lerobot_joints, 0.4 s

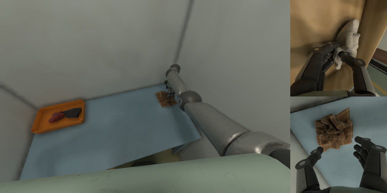R joints 54 -2 6 27 33 -80 142, 700 -271 939, -2 1 -100, -100 -5 2, 83, tips 0 -51 145, 23 50 147, 0 49 147, -23 50 146. L joints 11 58 -121 72 31 23 -157, 56 322 718, 11 -64 -76, 12 -75 65, 0, tips 0 4 143, 23 -3 144, 0 -13 148, -23 -2 145. Torso joints 930. Base. Head -6 53. Camera 128 -5 1649, 60 -6 -80, -10 -100 0
{"right_j1.pos": 53.5, "right_j2.pos": -1.7, "right_j3.pos": 6.2, "right_j4.pos": 27.4, "right_j5.pos": 33.3, "right_j6.pos": -80.5, "right_j7.pos": 141.8, "right_grip.pos": 66, "right_thumb_x.pos": 0.0, "right_thumb_y.pos": -51.3, "right_thumb_z.pos": 145.2, "right_index_x.pos": 23.0, "right_index_y.pos": 49.6, "right_index_z.pos": 146.5, "right_middle_x.pos": 0.0, "right_middle_y.pos": 49.2, "right_middle_z.pos": 146.6, "right_ring_x.pos": -23.0, "right_ring_y.pos": 49.6, "right_ring_z.pos": 146.5, "left_j1.pos": 10.7, "left_j2.pos": 57.5, "left_j3.pos": -120.6, "left_j4.pos": 72.0, "left_j5.pos": 31.5, "left_j6.pos": 22.9, "left_j7.pos": -157.1, "left_grip.pos": 0, "left_thumb_x.pos": 0.0, "left_thumb_y.pos": 4.5, "left_thumb_z.pos": 143.5, "left_index_x.pos": 23.0, "left_index_y.pos": -3.4, "left_index_z.pos": 144.5, "left_middle_x.pos": 0.0, "left_middle_y.pos": -12.7, "left_middle_z.pos": 147.9, "left_ring_x.pos": -23.0, "left_ring_y.pos": -2.3, "left_ring_z.pos": 144.6, "t1.pos": 930.5, "forward.pos": 0.0, "left.pos": 0.0, "turn_left.pos": 0.0, "pan.pos": -5.7, "tilt.pos": 52.6}

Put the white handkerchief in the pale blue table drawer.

{"right_j1.pos": 53.5, "right_j2.pos": -1.8, "right_j3.pos": 6.2, "right_j4.pos": 27.4, "right_j5.pos": 33.4, "right_j6.pos": -80.5, "right_j7.pos": 141.8, "right_grip.pos": 66, "right_thumb_x.pos": 0.0, "right_thumb_y.pos": -51.4, "right_thumb_z.pos": 145.0, "right_index_x.pos": 23.0, "right_index_y.pos": 49.3, "right_index_z.pos": 146.5, "right_middle_x.pos": 0.0, "right_middle_y.pos": 49.5, "right_middle_z.pos": 146.6, "right_ring_x.pos": -23.0, "right_ring_y.pos": 49.3, "right_ring_z.pos": 146.4, "left_j1.pos": 10.1, "left_j2.pos": 57.1, "left_j3.pos": -120.2, "left_j4.pos": 70.9, "left_j5.pos": 31.8, "left_j6.pos": 23.5, "left_j7.pos": -156.5, "left_grip.pos": 0, "left_thumb_x.pos": 0.0, "left_thumb_y.pos": -3.5, "left_thumb_z.pos": 139.6, "left_index_x.pos": 23.0, "left_index_y.pos": -3.1, "left_index_z.pos": 144.4, "left_middle_x.pos": 0.0, "left_middle_y.pos": -2.1, "left_middle_z.pos": 144.1, "left_ring_x.pos": -23.0, "left_ring_y.pos": -2.6, "left_ring_z.pos": 144.4, "t1.pos": 930.4, "forward.pos": 0.1, "left.pos": 0.0, "turn_left.pos": 0.0, "pan.pos": -5.6, "tilt.pos": 52.7}
